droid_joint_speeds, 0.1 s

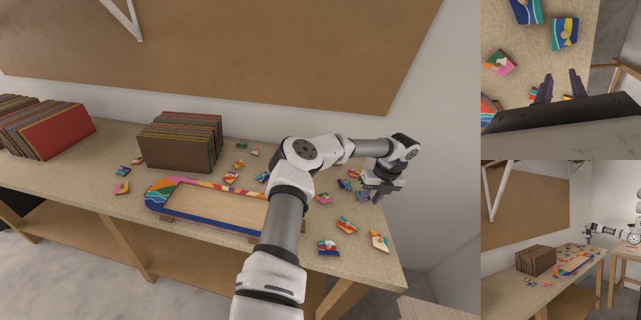R joints 0 100 106 66 74 79 -69, 790 -336 60, 0 0 -100, 10 -99 1, 32. Torso joints 684. Base. Head 11 39. Camera 254 17 607, 77 15 -63, 19 -98 0

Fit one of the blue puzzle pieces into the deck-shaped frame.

[0.41, -0.19, 0.03, -0.93, 0.01, 0.13, 0.48, 0.71, -0.001, 0.000, 0.000, 0.00, 0.00, 0.00]
